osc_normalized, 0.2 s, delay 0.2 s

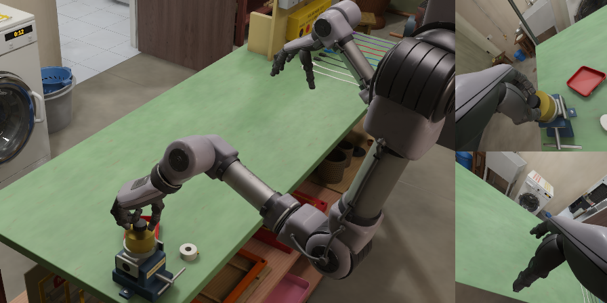R 530 -276 287, 0 0 -100, 100 0 0, 96, tips 15 -12 123, 26 105 124, 5 106 125, -16 106 122, -40 102 103. L 499 326 171, -1 1 -100, -89 -45 0, 33, tips 15 -23 124, 23 -71 125, 5 -71 125, -11 -40 66, -27 -37 59. Base. Camera -201 990 987, 50 -67 -55, -78 -62 6

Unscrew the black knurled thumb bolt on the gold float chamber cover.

[0.000, 0.000, 0.000, 0.000, 0.000, 0.000, -1.00, 0.000, 0.000, 0.000, 0.000, 0.000, 0.000, 0.000, 0.000, 0.000, 0.000, 0.000, 0.000, 0.000, 0.000, 0.000, -0.001, -0.002, 0.000, 0.000, -0.003, -0.642, 0.31, 0.000, 0.000, 0.000, 0.000, 0.000, 0.000, 0.000, 0.000, 0.000, 0.000, 0.000, 0.000, 0.000, 0.000, 0.000, 0.000, 0.000, 0.000]
